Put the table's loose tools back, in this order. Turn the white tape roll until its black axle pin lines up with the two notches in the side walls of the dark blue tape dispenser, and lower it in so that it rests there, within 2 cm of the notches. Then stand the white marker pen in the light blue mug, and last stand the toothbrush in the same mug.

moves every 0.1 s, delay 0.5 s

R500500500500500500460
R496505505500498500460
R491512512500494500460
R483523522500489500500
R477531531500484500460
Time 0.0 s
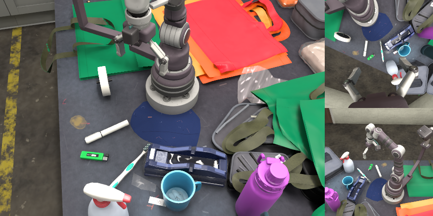C553 R491609365500600500585500448092e507580406

R472538538500480500463
R471541542500478500500
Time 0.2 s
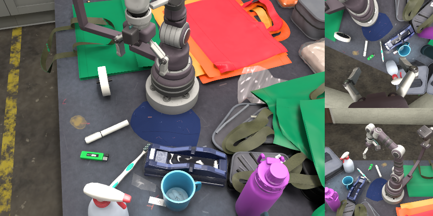C553 R491609365500600500585500448092e507580406

R471543544500477500500
R472543545500477500500
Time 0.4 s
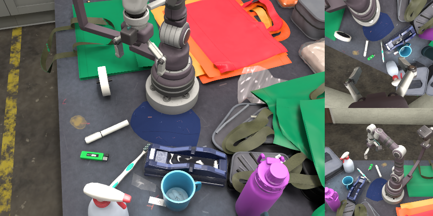C553 R489612368500600500588500452083e508580409

R471544546501478501500
R471544546501478501500
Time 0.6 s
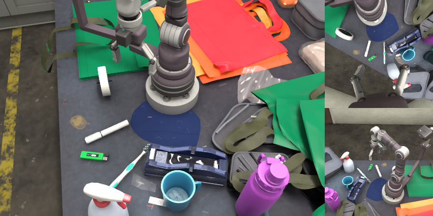C553 R486616372500600500591500459070e509579411

R470543546501479501500
R471543547501480501500
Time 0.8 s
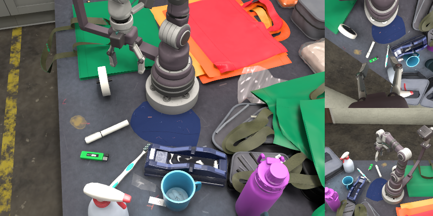C553 R481623378500600500596500470052e511579414

R471542547501481501500
R471542546501483501500
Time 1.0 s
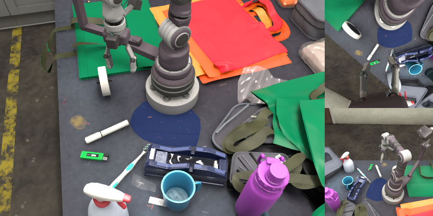C553 R476630385501600499599499483046e514580414

R473538542501486500500
R477532536501490500500
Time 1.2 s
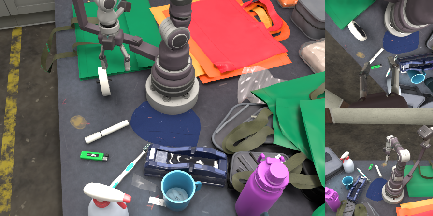C553 R471637393500600499600500495046e514580413

R484523526501494501500
R490513515
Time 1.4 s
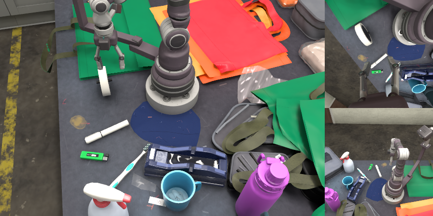C553 R465646402500600499600500508046e508579411

hold
hold
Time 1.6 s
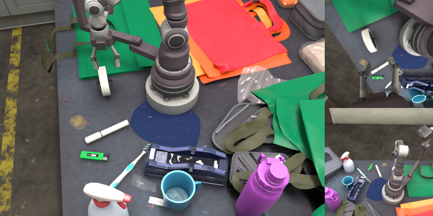C553 R462651407500600499599500515046e504580411

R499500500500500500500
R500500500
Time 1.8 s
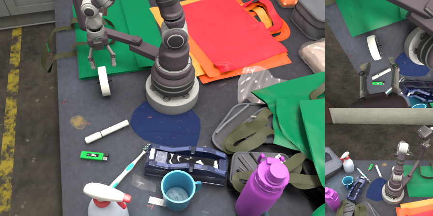C553 R457657414501600500598499521046e496582412

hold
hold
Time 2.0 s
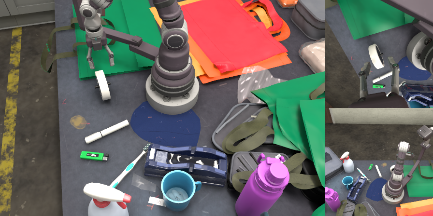C553 R456658415500600500597500522046e495582412

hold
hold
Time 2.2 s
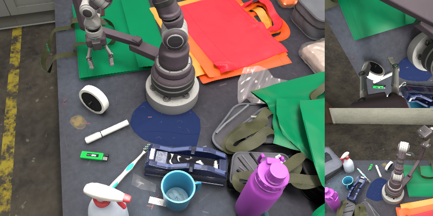C553 R456658416500600500597500522046e494582412

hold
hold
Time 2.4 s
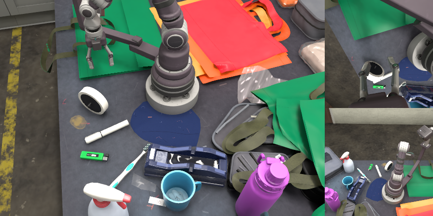C553 R456658415500600500597500522046e494582412

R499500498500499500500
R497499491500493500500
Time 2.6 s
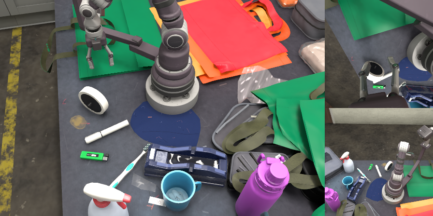C553 R456658416500600500597500522046e494582412

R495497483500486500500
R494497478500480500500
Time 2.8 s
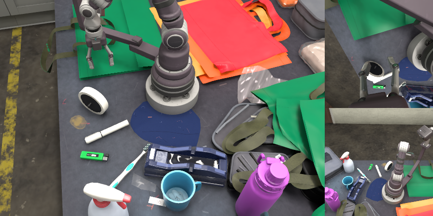C553 R456658416500600500597500522046e494582412

R494498478500476500500
R494499481500475500500
R494499483500474500500
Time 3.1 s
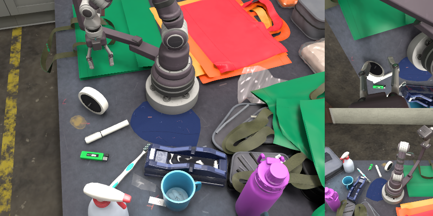C553 R456658415500600500597500523046e494582412

R495499484500474500500
R495500484500474500500
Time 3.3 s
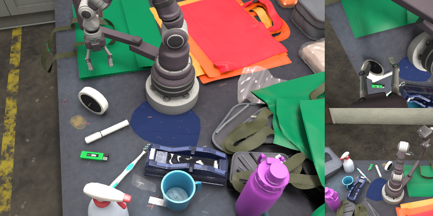C553 R455658412500600500595500531046e494582411

R495501484499474500500
R494502483499474500500
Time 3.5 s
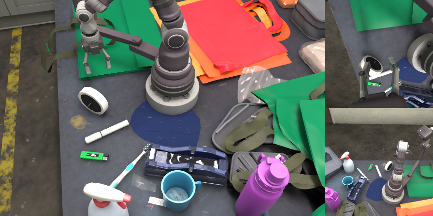C553 R454658409500600500590500543046e493583410

R493502480499475500500
R493503478500478500500
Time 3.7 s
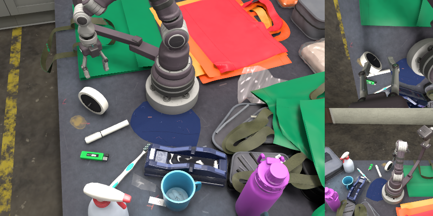C553 R454657407500600500585500553046e493583410

R494502483500485500500
R497501490
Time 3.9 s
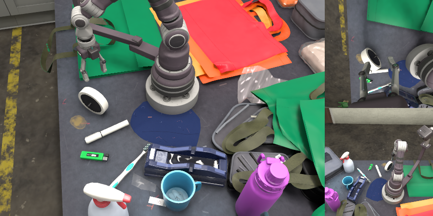C553 R453657403500600500574500568046e491583409

hold
R500500499
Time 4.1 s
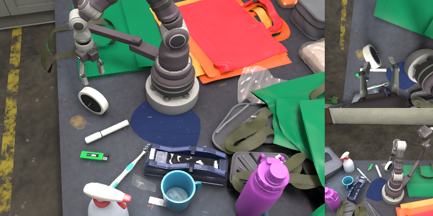C553 R452658401500600500566500575046e491583408

hold
hold
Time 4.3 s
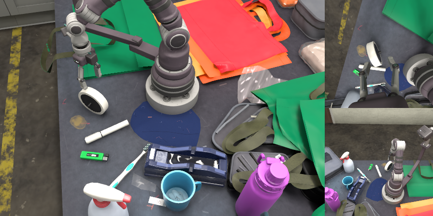C553 R451658397500600500553500585046e489585406

R499507500
R498515500
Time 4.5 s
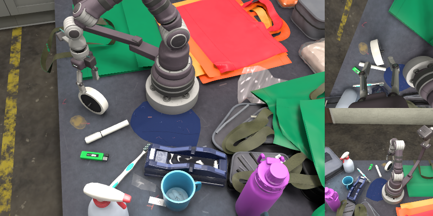C553 R450658396500600500550500587046e488585406

R498522499
R499523499
R500521500
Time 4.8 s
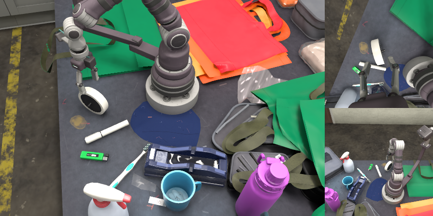C553 R450658395500600500549500587046e488585406

R500516500
R500510500
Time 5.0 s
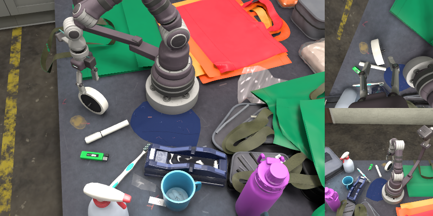C553 R450659395500600500549500587046e488585406

hold
R500502500
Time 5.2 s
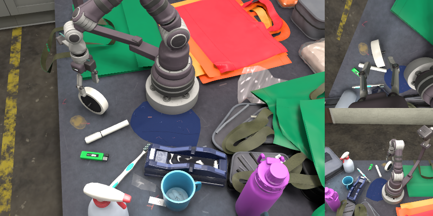C553 R449663395500600500549500587046e485587405

R500501500500500501460
R500500500500500500460
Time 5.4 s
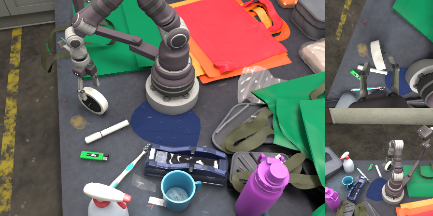C553 R450666395501600500549500587046e484588405

R500500500500500500460
R500500500500500500460
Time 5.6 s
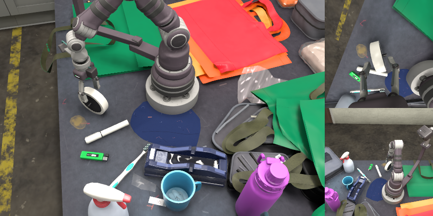C553 R449668395500600500549500587046e483588404

R500500500500500500464
hold
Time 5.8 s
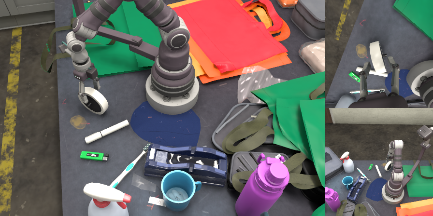C553 R450668395500600500549500587046e483588404

hold
hold
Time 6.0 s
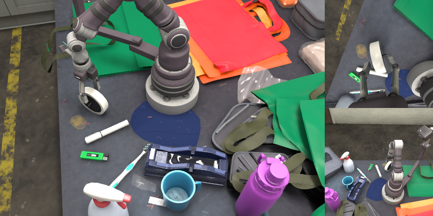C553 R450668395500600500549500587040e483588404

hold
hold
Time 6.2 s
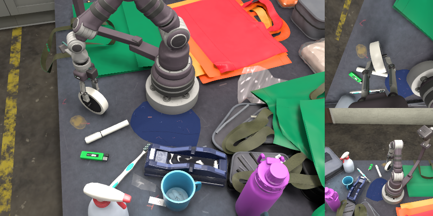C553 R450668395500600500549500587028e483588404

R505491494500499500500
R512482487500498500500
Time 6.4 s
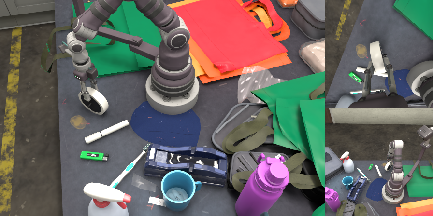C553 R450668395500600500549500587023e483588404

R523473476500496500500
R533470467500495500500
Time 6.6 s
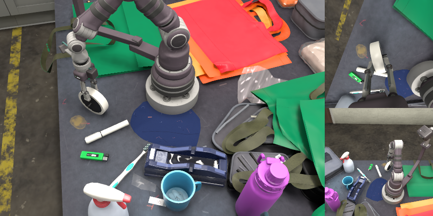C553 R450668395500600500549500587023e483588404

R541470460500493500500
R547472457500492500500
R551474456500492499500
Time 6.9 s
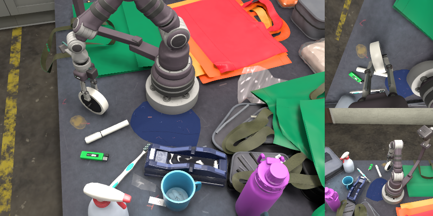C553 R450667394500600500549500587023e485587404

R553477455500491499500
R555479456500491499500
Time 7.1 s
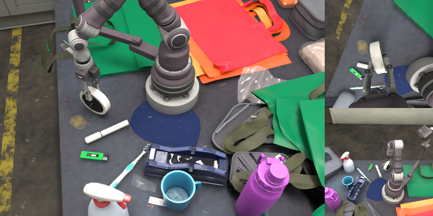C553 R453664392500600500548500588023e487586404

R557481457500491499500
R558483458499491499500
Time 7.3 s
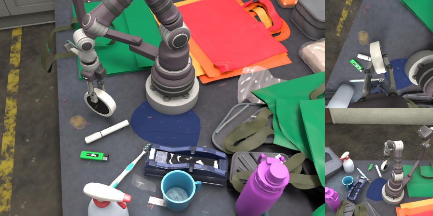C553 R459659386499600500545500589023e493583404

R560485459499491499500
R561488460499491499500
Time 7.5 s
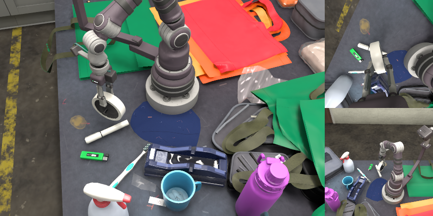C553 R469653377499600500539500592023e500581404

R562490461500492499500
R563494463500492499500
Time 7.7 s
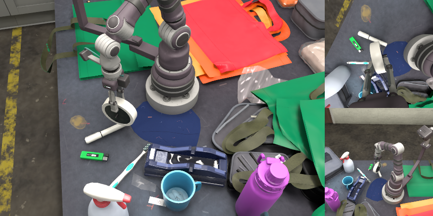C553 R475651371499600501536500593023e502581404

R562498466500493499500
R556503472499494499500
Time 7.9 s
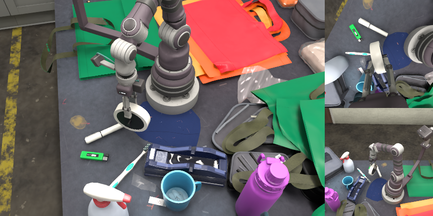C553 R487647363499600500530500595023e504581403

R547506479499495499500
R531506486
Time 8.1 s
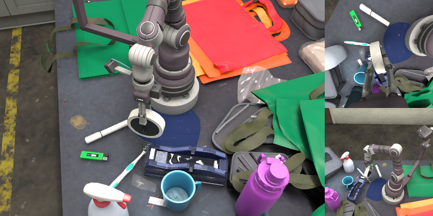C553 R494646358499600500526500596023e505581401

hold
hold
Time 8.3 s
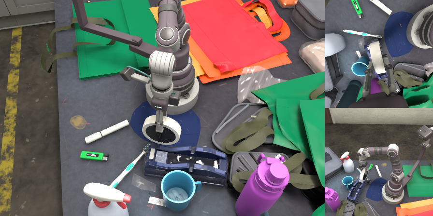C553 R504644352499600500522500598023e505582397

hold
hold
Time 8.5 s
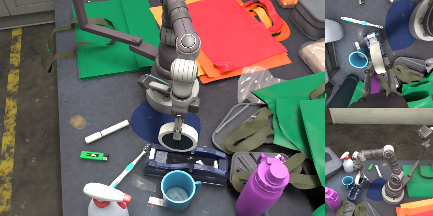C553 R516645347500600500518500598023e508585390

R499508500
R499516500
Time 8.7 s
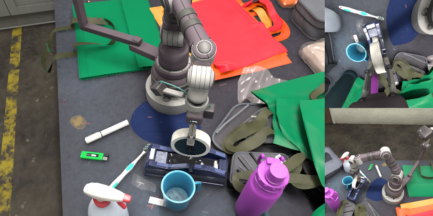C553 R520646345500600500516500599023e509586389

R499523500501499500500
R499526499
